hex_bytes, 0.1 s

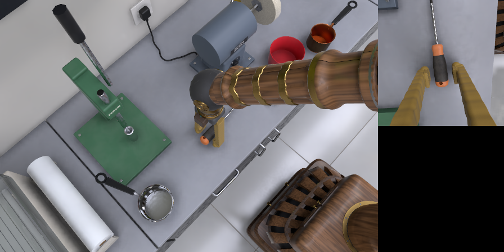R 15 936 309, 0 100 0, 76 0 -65, 52. Camera 968, -5 94 34, 100 5 0

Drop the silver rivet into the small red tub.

7CF7E471A8378207ABA05
